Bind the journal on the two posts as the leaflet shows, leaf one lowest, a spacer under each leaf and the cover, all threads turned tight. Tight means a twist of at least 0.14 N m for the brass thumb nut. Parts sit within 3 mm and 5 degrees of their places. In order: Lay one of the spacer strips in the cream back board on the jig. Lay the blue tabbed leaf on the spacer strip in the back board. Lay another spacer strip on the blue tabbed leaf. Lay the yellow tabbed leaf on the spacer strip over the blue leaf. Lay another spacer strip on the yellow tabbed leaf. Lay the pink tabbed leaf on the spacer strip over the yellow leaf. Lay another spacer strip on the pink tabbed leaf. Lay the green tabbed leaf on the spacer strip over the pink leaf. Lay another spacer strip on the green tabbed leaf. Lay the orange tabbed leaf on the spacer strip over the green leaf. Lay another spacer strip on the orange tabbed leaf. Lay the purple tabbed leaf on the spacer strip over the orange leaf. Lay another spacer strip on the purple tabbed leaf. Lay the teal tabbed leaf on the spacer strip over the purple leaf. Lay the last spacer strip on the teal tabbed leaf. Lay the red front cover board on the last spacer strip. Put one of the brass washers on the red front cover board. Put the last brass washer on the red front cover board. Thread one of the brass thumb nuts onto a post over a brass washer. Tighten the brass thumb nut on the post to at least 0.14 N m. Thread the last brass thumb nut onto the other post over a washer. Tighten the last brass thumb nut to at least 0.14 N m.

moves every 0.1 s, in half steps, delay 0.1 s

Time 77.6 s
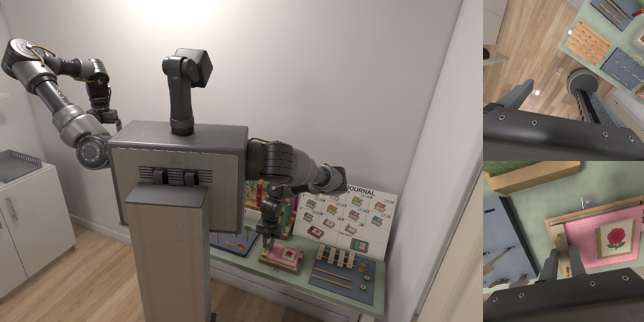C526 R537739514500600500592500460021e592643502 L361628550500600500600500493110e334539496

R500502500
hold
hold
R500500500500500500510
R500500500500500500508
hold
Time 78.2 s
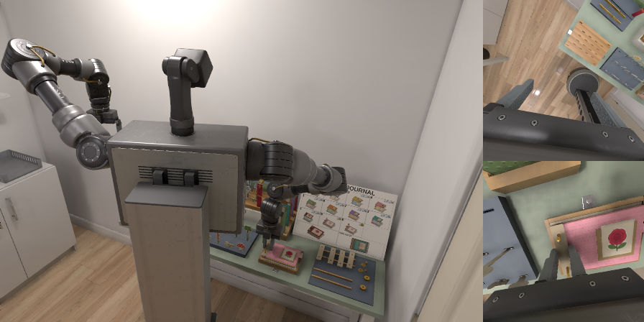C526 R537739514500600500592500460028e591643502 L361628550500600500600500493110e334539496

hold
R500496500
R500480498500496500500
R500458500500488500500
R502432508500474500500e509454524
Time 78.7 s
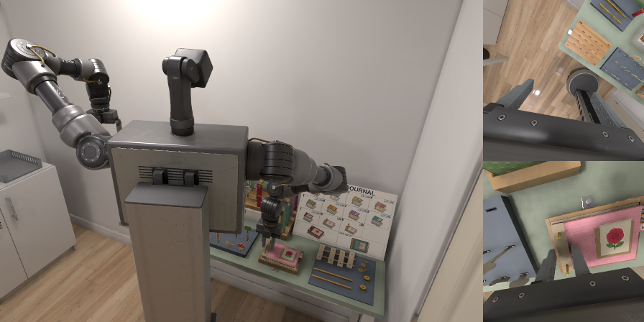C526 R537736514500600500593500462029e592642502 L361628550500600500600500493110e334539496

R506418514500460500500e511438530
R511424526500450500500e509428534
R513442534498444500500e507438528
R515452538498442500500e505448520
R517456539500442500500e506452514
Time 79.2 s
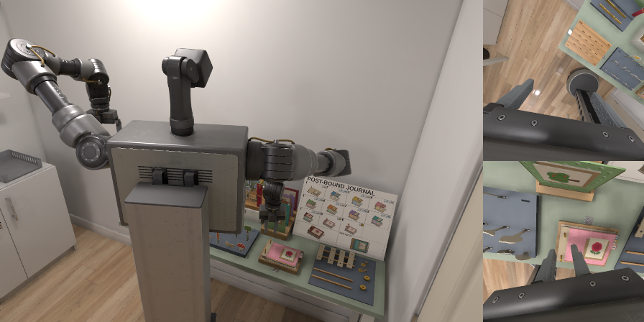C526 R539719520500600500600500502029e594628509 L361628550500600500600500493110e334539496

R517454541500442500500e503444518
R515454540500442500500e501444518
R515456538500442500500
R515458540500442500486
R517464545500442500500
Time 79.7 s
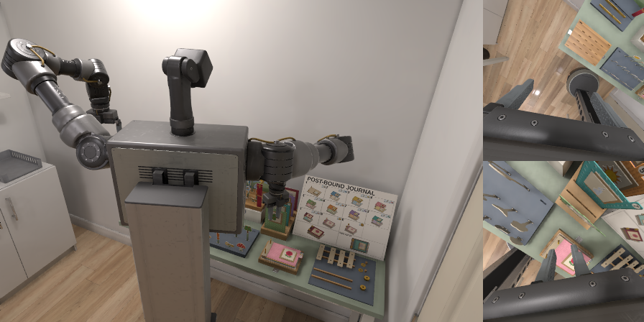C526 R543707530500600500585500552029e596614513 L361628550500600500600500493110e334539496

R517474547500442498500
R516486551500442500500
R516496553500444500500
R513500544500456500500
R509502530500470500500
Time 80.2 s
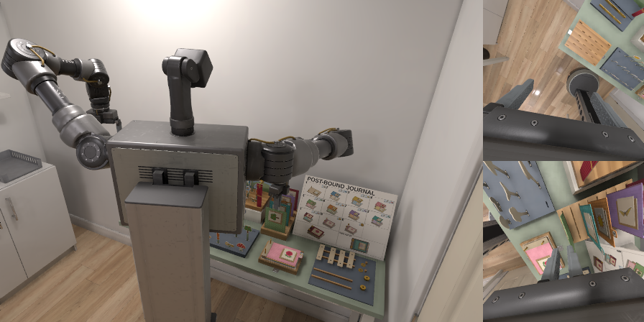C526 R547703543500600500549500587015e595609515 L361628550500600500600500493110e334539496

R506502514500484500500
hold
hold
hold
hold
R500514500
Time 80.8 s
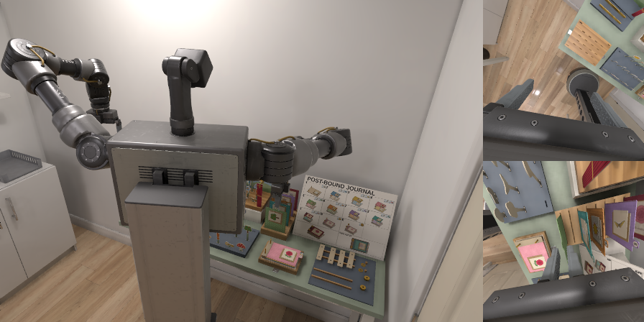C526 R548703546500600500540500592015e594608516 L361628550500600500600500493110e334539496

R498528498
R498542498
R500546498e492520504
R500542498
R498530500
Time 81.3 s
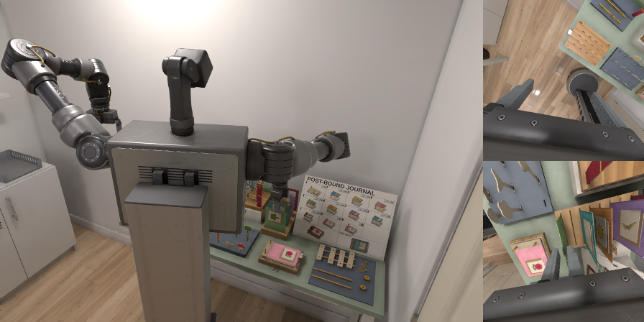C526 R548711546500600499540501592015e592613516 L361628550500600500600500493110e334539496

R498516500
R500506500
hold
hold
hold
R500498500500500500485
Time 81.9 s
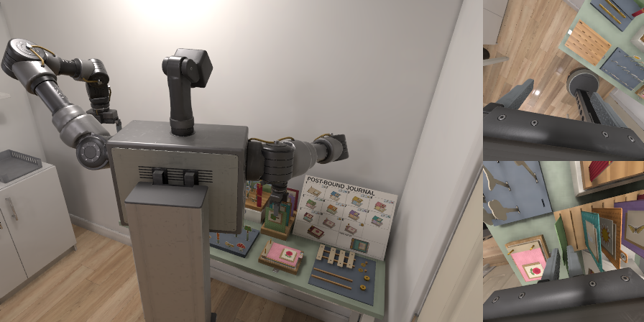C526 R548715546500600500540500592015e591615517 L361628550500600500600500493110e334539496

hold
hold
hold
R500488498
R500466498
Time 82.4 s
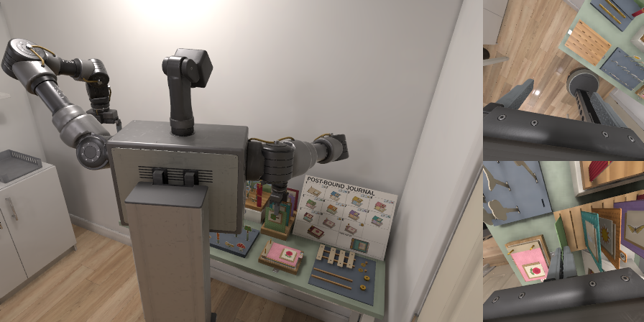C526 R548715546500600500540500592003e591615517 L361628550500600500600500493110e334539496

R498432500
R498398500
R498374500e510400502
R500362498e504372500
R502362498498502500500e500366492
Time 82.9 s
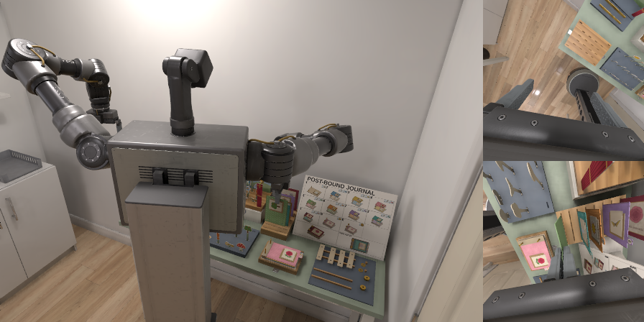C526 R547695546499600500540500592003e594602516 L361628550500600500600500493110e334539496

R504370498494508504500e501386482
R510406496488520512500e511420470
R520456497479534521500e523468467
R528496497475542529500e533510465
R532510495473546531500
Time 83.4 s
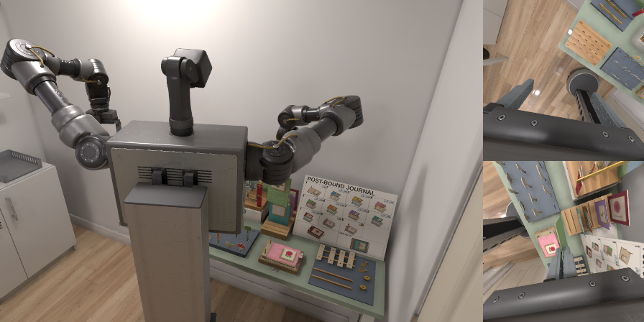C526 R549668545491599493552510585003e597578510 L361628549500600500600500493110e334539496

R532514491473548531500
R528514487473548531500
R527518479475546531500
R529524473477548533500
R529536465481546535500
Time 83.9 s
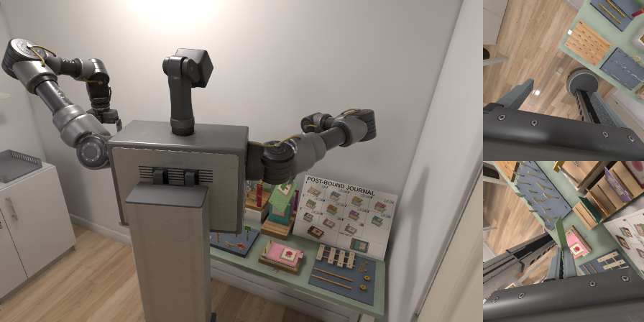C526 R557672542458589480573546550003e607587500 L361628550500600500600500493110e334539496

R529548457483546539500
R526560445489546542500
R520572435493546544500
R512580428497544542500
R506582428501540540500
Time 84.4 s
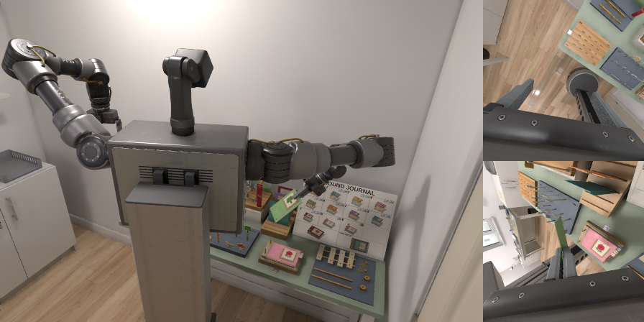C526 R564686530424565493564576512003e618603479 L361628550500600500600500493110e334539496

R504580432503538538500
R500576436503534534500
R496570442503530530500
R492566446503528530500
R490570450503528528500
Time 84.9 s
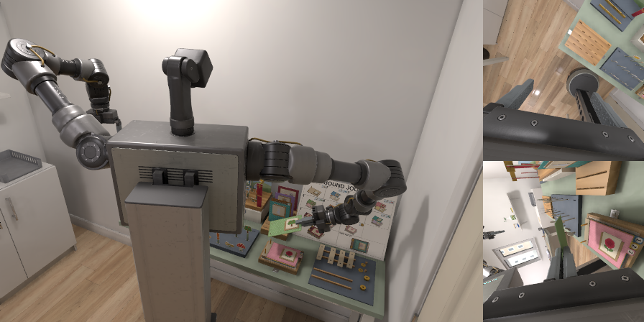C526 R565704515410540518540592497003e620618462 L361628549500600500600500493110e334539496

R486572452503526526500
R487566460503522520500
R489552474504514514500
R492534488504508508500
R494520496
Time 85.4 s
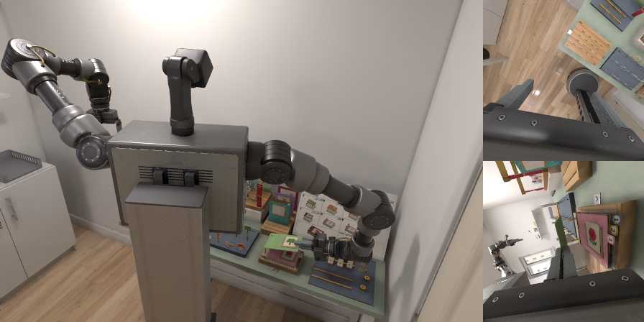C526 R563722502409519538518598493003e612642453 L361628549500600500600500493110e334539496

R496510500500502500500
hold
R498500500
hold
hold
hold
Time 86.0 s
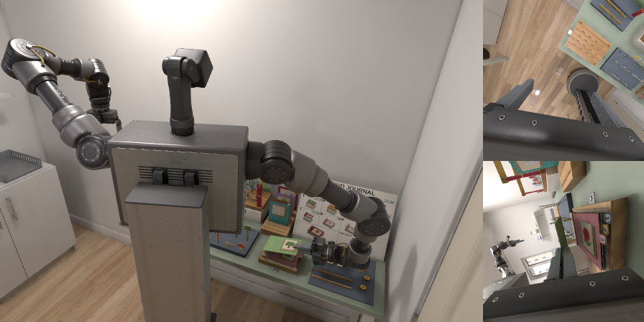C526 R562725502410518540516598493003e610646452 L361628550500600500600500493110e334539496

R500504500500500502500
R500506498502500504500
R498506496
R500506498
R500508500
R498508500
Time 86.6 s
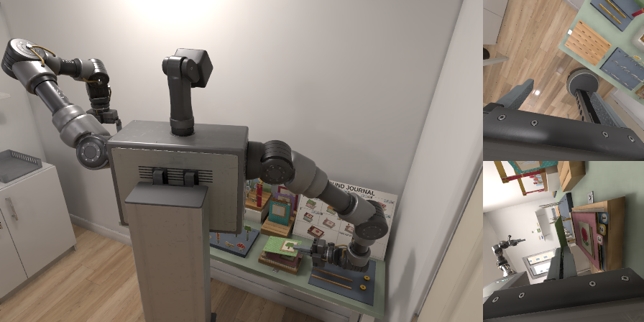C526 R562726501410516540514599494003e608648451 L361628550500600500600500493110e334539496

R498508500
R500508500
R500506500498500498500
hold
hold
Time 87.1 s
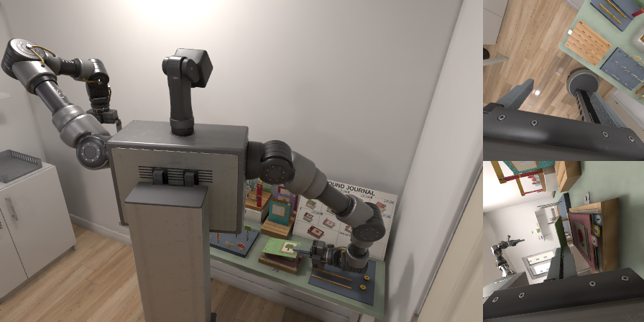C526 R562728501410516540515599494003e607650451 L361628550500600500600500493110e334539496

hold
hold
R498504500498500496500
R498508502496500492500
R498508502496500490500
R500506500496500492500
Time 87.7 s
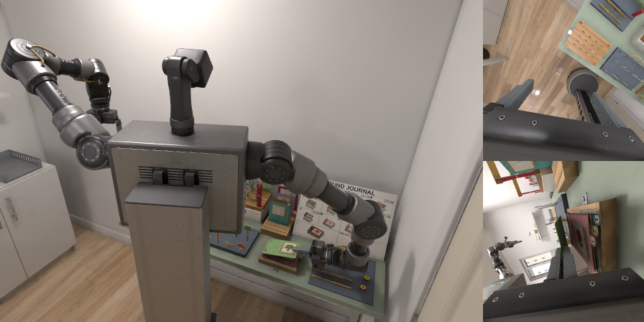C526 R562729501410520540518598492003e608648452 L361628550500600500600500493110e334539496

hold
hold
hold
R500500500500500500539
hold
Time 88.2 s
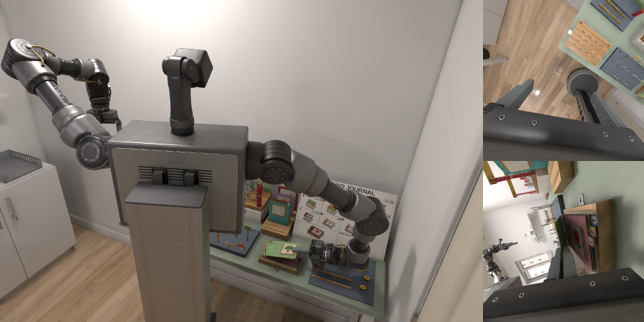C526 R562730501411524539521597490003e609646453 L361628550500600500600500493110e334539496

hold
hold
hold
hold
R508500496
R522498491
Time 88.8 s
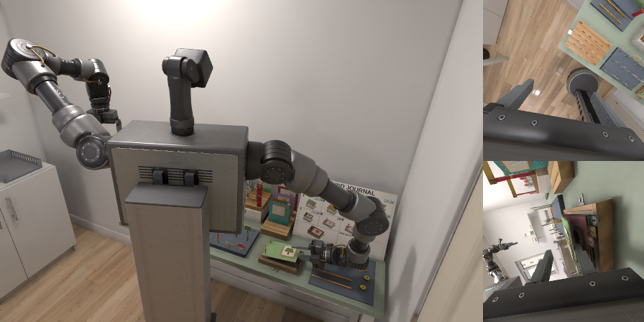C526 R562730501411523539521597490042e609646453 L361628550500600500600500493110e334539496

R536498485500500498488
R545500481500500496500
R544502491494500488500
R540502509487500472500
R539504523481500457500
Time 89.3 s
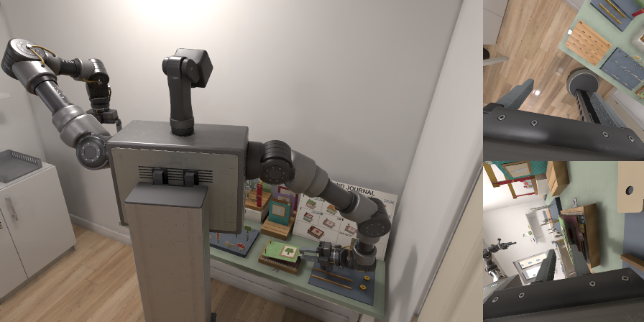C526 R571730498412528539525596489030e610645451 L361628549500600500600500493110e334539496

R539506525478500449500
R541506523476500447500
R543506521474500445500
R543510521476498447500
R543512523476498447500
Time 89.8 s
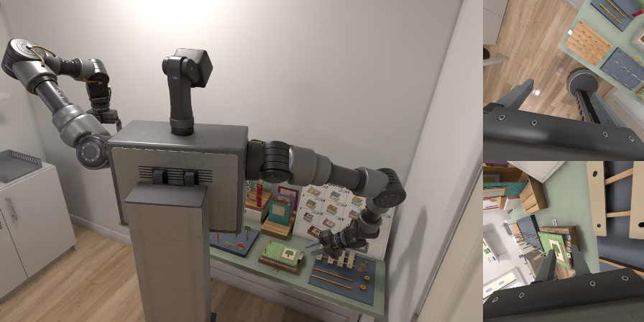C526 R581731505433568530562573472030e619621459 L361628550500600500600500493110e334539496

R545514525474500447500
R545512527474500445500e494488548
R545512527476498447500
R545512527476498447500
R539510525479500453500
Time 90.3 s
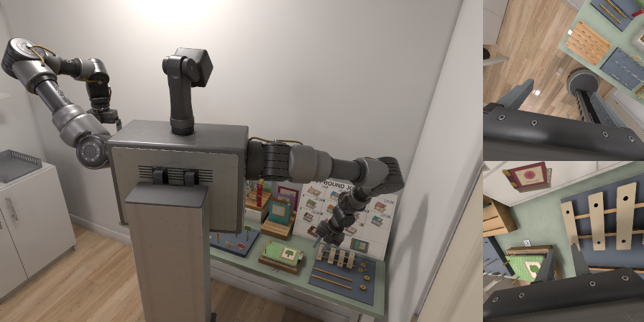C526 R593734511473596512588529462030e619616468 L361628550500600500600500493110e334539496

R529506521485500466500
R518504513491502478500
hold
hold
R498500500500500500500
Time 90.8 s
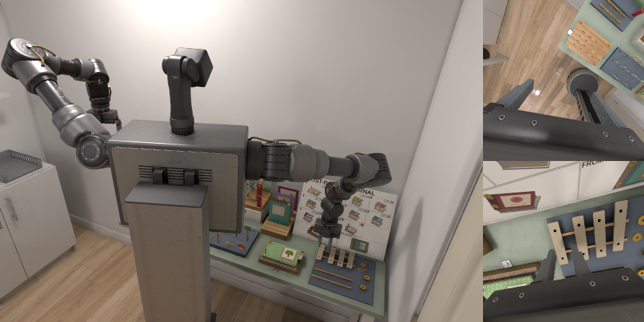C526 R600736515500600500592500460030e615618479 L361628550500600500600500493110e334539496

hold
hold
hold
R492516504
R484530505
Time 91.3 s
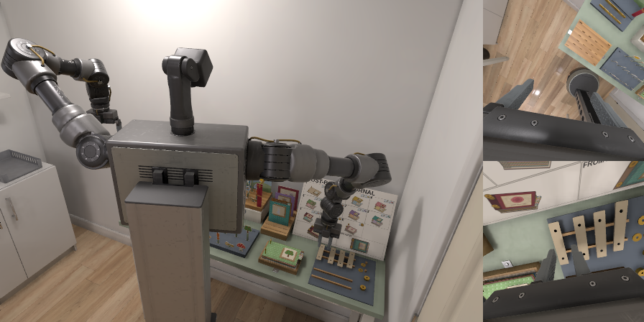C526 R599736515500600500592500460030e615618479 L361628550500600500600500493110e334539496

R486538506
R494536504
R500526502
R500514498
hold
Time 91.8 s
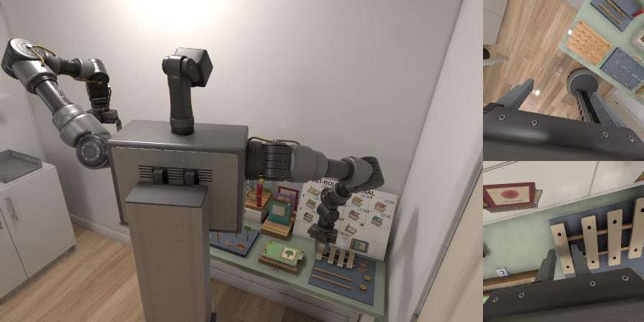C526 R597744516500600500592500460030e612624483 L361628550500600500600500493110e334539496

hold
hold
R500500502
hold
R500500500500500500486
hold
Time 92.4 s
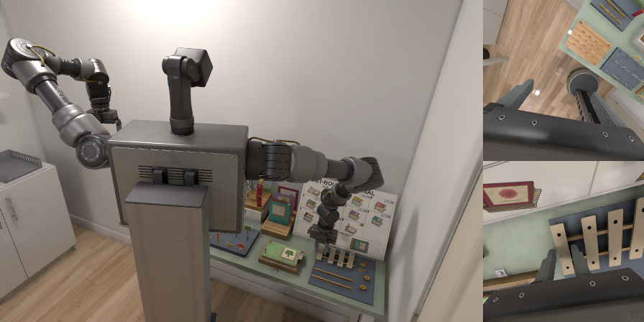C526 R597745516500600500592500460030e612624483 L361628550500600500600500493110e334539496

hold
hold
hold
R500498500500500500493
R498482500500500500504
R498458500
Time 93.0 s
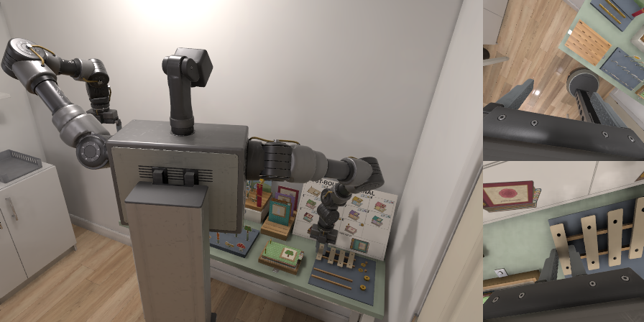C526 R597745516500600500592500460021e612624483 L361628550500600500600500493110e334539496

R476438499
R438432496e510464500
R402446493
R376474492
R364496494
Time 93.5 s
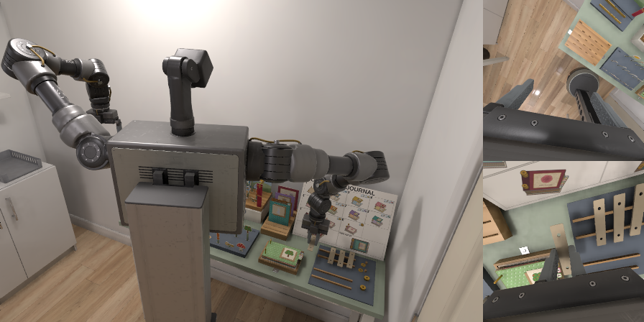C526 R583730515500600501592500460021e614617482 L361628549500600500600500493110e334539496

R362504494
R364504494e441538584
R374504492
R396502493
R428500494
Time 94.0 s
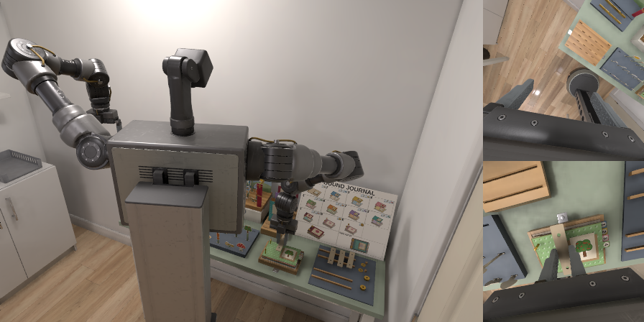C526 R549731513500600500592500460021e602626501 L361628550500600500600500493110e334539496

R458500499
R482500499
R494502498
hold
R500500500
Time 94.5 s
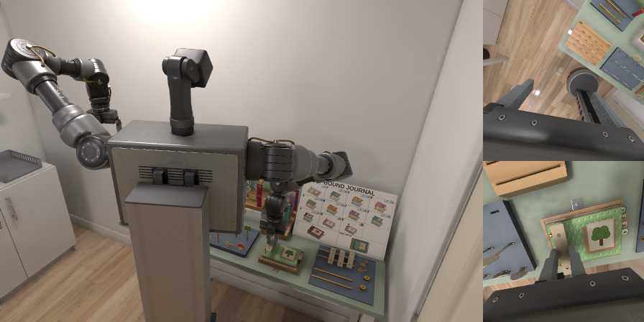C526 R541731512500600500592500460021e594630508 L361628550500600500600500493110e334539496

hold
hold
hold
hold
R492500502
R486502506
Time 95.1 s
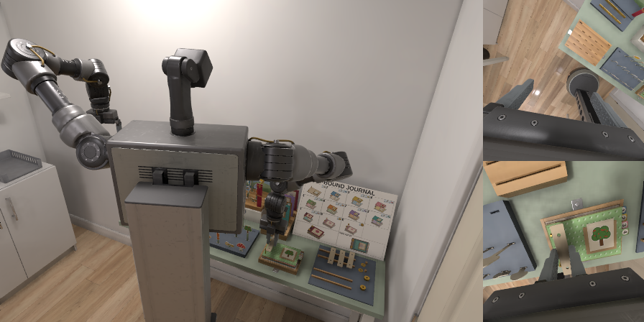C526 R541731512500600500592500460021e594630508 L361628550500600500600500493110e334539496

R482502507
R484502507
R490502506
R496504502
R498504500
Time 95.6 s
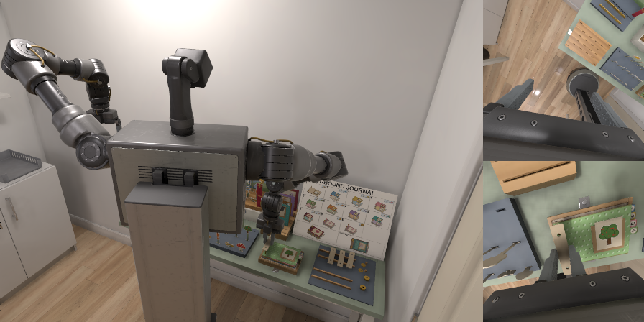C526 R537731514500600500592500460021e591631510 L361628550500600500600500493110e334539496

R500506498
R500508500
R500510500
R500512500
R500516500
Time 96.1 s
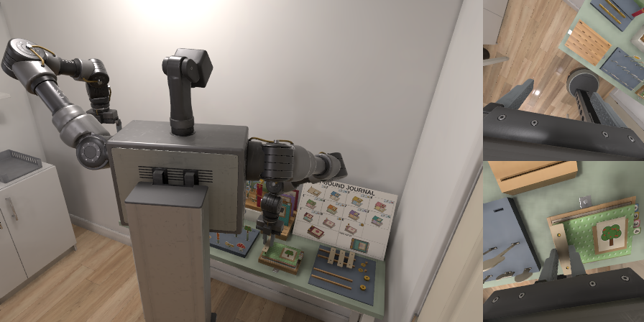C526 R537733514500600500592500460021e591633510 L361628550500600500600500493110e334539496

R500518500
R500518500
R500514500
R500508500
R500504500
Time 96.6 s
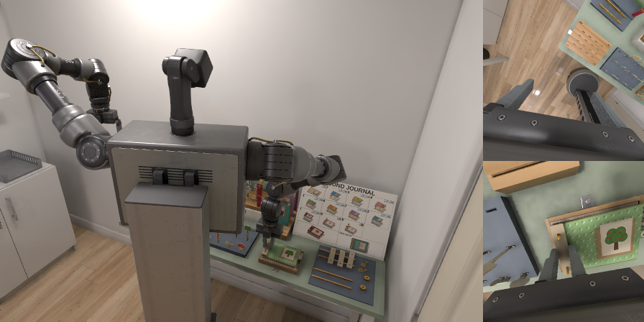C526 R537738514500600500592500460021e590635509 L361628550500600500600500493110e334539496

hold
hold
hold
R500500500500500500510
R500500500500500500508
hold
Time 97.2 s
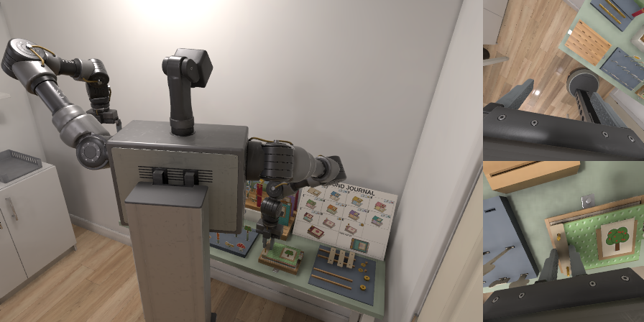C526 R537738514500600500592500460022e590636509 L361628550500600500600500493110e334539496

hold
R500488500500498500500
R500470500500492500500
R504444508500480500500e507458516
R509422524500466500500e511436522
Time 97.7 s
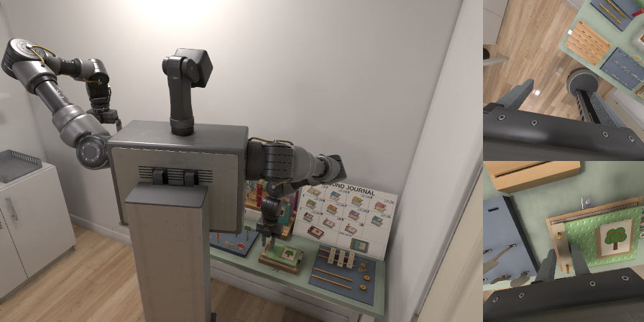C526 R537735514500600500593500462029e590634510 L361628550500600500600500493110e334539496

R519416547500454500500
R528426567498446500500
R534436579498442500500
R535442583500442500500
R535442583500442500500
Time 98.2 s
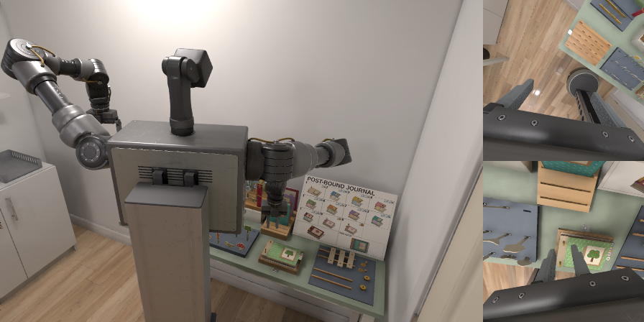C526 R541718525500600500600500497029e594617514 L361628550500600500600500493110e334539496

R533444583500442500500
R530452579500442498486
R528464575500442498500e487460518
R526478567500442500500e483468519
R524490563500442500500
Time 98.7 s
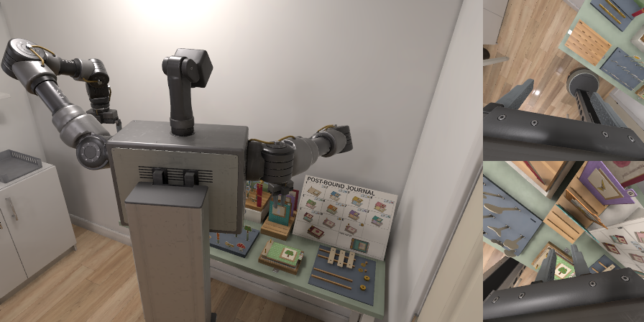C526 R550703548500600500585500552027e593605517 L361628550500600500600500493110e334539496

R522498559502442500500
R520502557502444500500
R519504547500450500500
R513502536500462500500
R507500522502478500500
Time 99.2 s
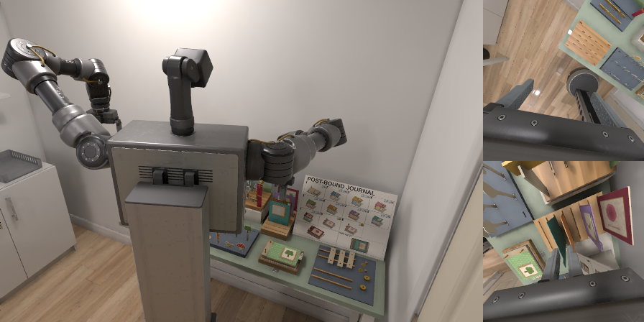C526 R556703563500600499549501587015e588602522 L361628550500600500600500493110e334539496

R504500508
R502500500500498500500
hold
hold
hold
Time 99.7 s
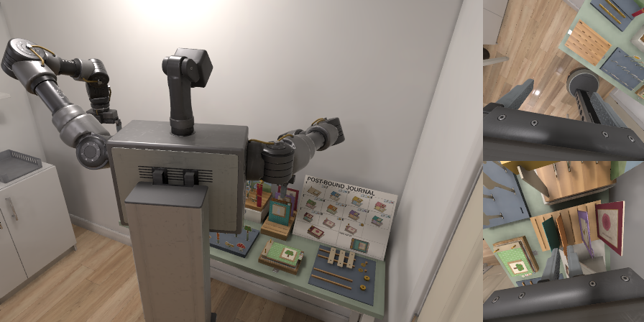C526 R557703566500600500540500592015e586601523 L361628550500600500600500493110e334539496

R498514500
R498528500
R500542498
R500546498
R500542498
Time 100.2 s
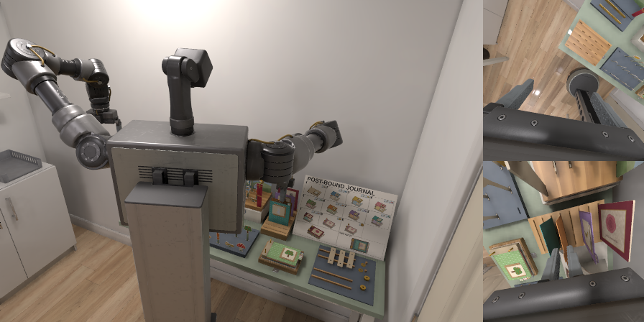C526 R557709566500600500540500591015e585605524 L361628550500600500600500493110e334539496

R498532498
R500516500
hold
hold
hold
R500500500
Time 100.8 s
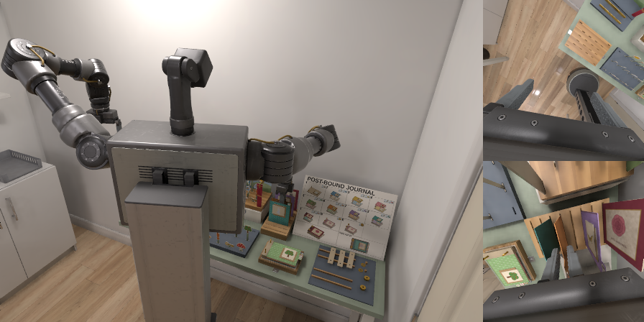C526 R557715566500600500540500591015e584609524 L361628550500600500600500493110e334539496

R500500500500500500485
hold
hold
hold
hold
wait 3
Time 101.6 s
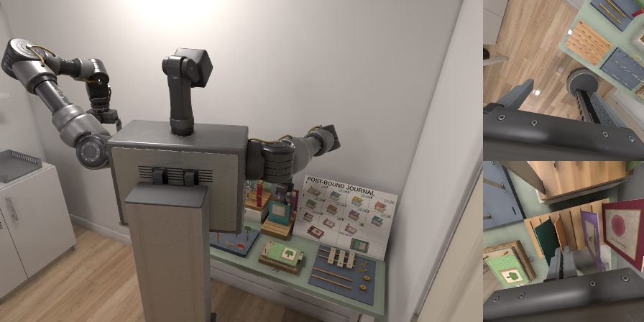C526 R557715566500600500540500591003e584609524 L361628550500600500600500493110e334539496

R500488498
R500466498
R498432498500500500500
R498398498
R500374498
R500362498e517412485
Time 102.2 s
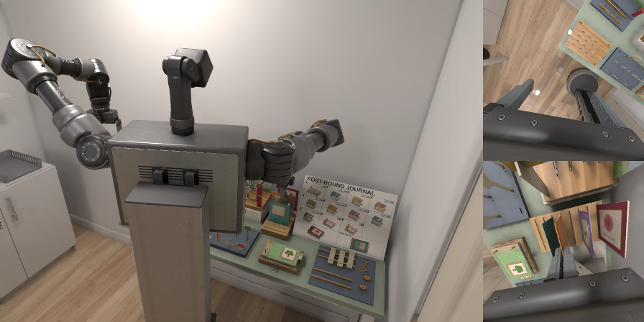C526 R556702566500600500540500592003e587601522 L361628550500600500600500493110e334539496

R500364496496502502500e511410484
R500372492494508504500e505408482
R505406482488518512500e511436478
R507456470479534521500e521480477
R511496460473544529500
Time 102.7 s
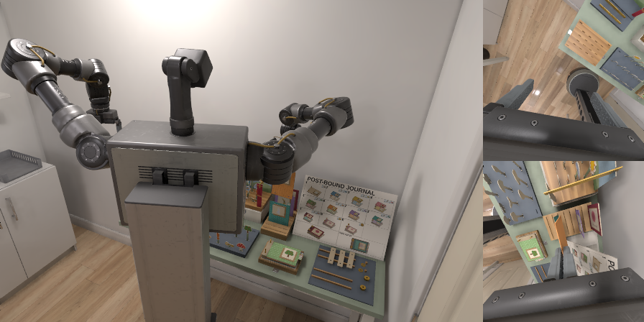C526 R556670564496600497546504589003e591580517 L361628550500600500600500493110e334539496

R513512454473548531500
R514514450473548531500
R514516446473546531500
R512518442475546533500
R512524438477546533500
